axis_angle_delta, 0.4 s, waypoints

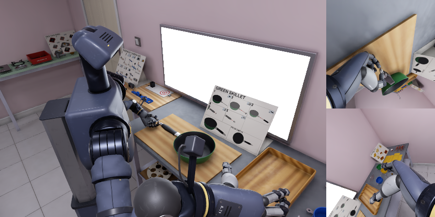R 370 -467 571, 64 67 -38, 68 -72 -12, 96, tips 15 -12 123, 21 106 124, 4 106 125, -13 107 122, -28 104 102. L 304 503 67, 68 -73 3, -13 -8 99, 9, tips 18 -30 107, 18 -63 108, 6 -43 74, -10 -40 66, -22 -39 59. Camera 157 -747 949, 12 84 -53, 98 -19 -7

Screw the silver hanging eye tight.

right position: 0.1 0.0 0.0
left position: 0.5 -0.3 -0.3; rotation: -0.36 0.86 0.36 52.3; gripper: 0.9; thumb: 0.0 0.0 0.0; index: 0.0 -0.1 0.0; middle: 0.0 -0.1 0.0; ring: 0.0 0.0 0.0; little: 0.1 0.0 0.0
